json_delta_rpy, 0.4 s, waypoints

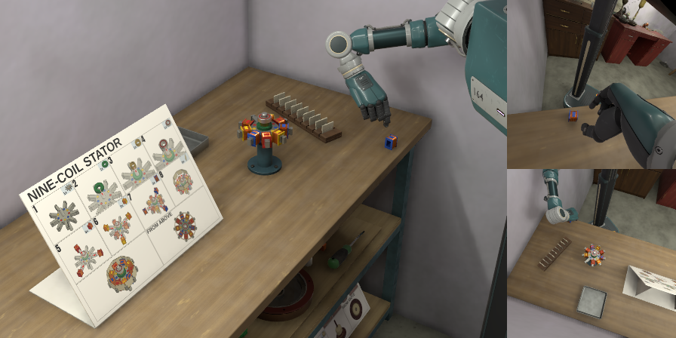R 75 -461 893, -31 -3 -95, -11 99 1, 20, tips 15 22 124, 15 72 125, 6 43 74, -10 40 66, -22 39 59. Base. Camera 895 1049 1858, -25 -80 -55, -95 30 -1

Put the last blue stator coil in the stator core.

{"arm": {"position": {"x": -26.7, "y": 7.7, "z": -27.0}, "rotation": {"roll": -0.3, "pitch": -1.0, "yaw": 22.4}, "thumb": {"thumb_x": 0.1, "thumb_y": -0.2, "thumb_z": 0.0}, "index": {"index_x": -0.2, "index_y": 0.6, "index_z": -0.7}, "middle": {"middle_x": -0.1, "middle_y": 0.0, "middle_z": 0.1}, "ring": {"ring_x": 0.0, "ring_y": -0.1, "ring_z": 0.0}, "little": {"little_x": 0.1, "little_y": 0.0, "little_z": 0.1}}}
